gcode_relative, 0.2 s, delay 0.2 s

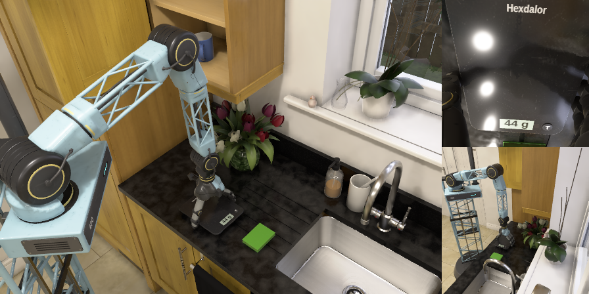R 444 377 28, -2 -2 -100, 71 71 -3, 152, tips 0 -89 177, 30 101 171, 0 101 171, -30 101 171. Camera 546 -774 1314, -2 77 -64, 100 -3 -8

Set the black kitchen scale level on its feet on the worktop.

G91 G1 X-0.3 Y-0.3 Z-1.6 A0.0 B0.0 C0.0 S151.3
